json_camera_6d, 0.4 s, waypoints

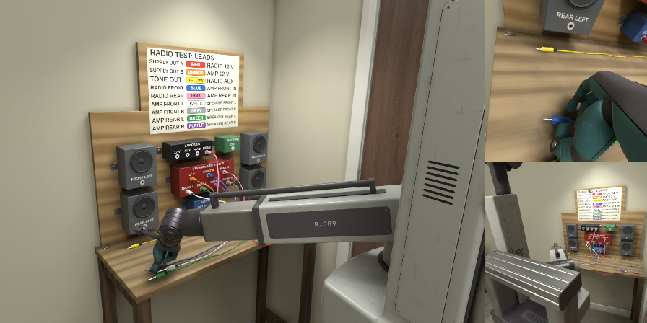R -273 330 985, -34 93 14, -7 -17 98, 6, tips 18 30 104, 18 66 105, 6 36 87, -9 32 78, -18 32 70. Base. Camera 1419, 2 -97 -24
{"arm": {"position": [-0.273, 0.330, 0.985], "rotation": [-0.938, -0.324, -0.125, -0.072, -0.171, 0.983], "gripper": 0.006, "thumb": [0.018, 0.030, 0.104], "index": [0.018, 0.066, 0.105], "middle": [0.006, 0.036, 0.087], "ring": [-0.009, 0.032, 0.078], "little": [-0.018, 0.032, 0.070]}, "base": [0.000, 0.000, 0.000]}

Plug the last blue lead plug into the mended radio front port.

{"arm": {"position": [-0.275, 0.346, 0.988], "rotation": [-0.937, -0.325, -0.126, -0.073, -0.171, 0.983], "gripper": 0.006, "thumb": [0.017, 0.030, 0.104], "index": [0.018, 0.066, 0.105], "middle": [0.006, 0.036, 0.087], "ring": [-0.009, 0.032, 0.078], "little": [-0.018, 0.032, 0.070]}, "base": [0.000, 0.000, 0.000]}
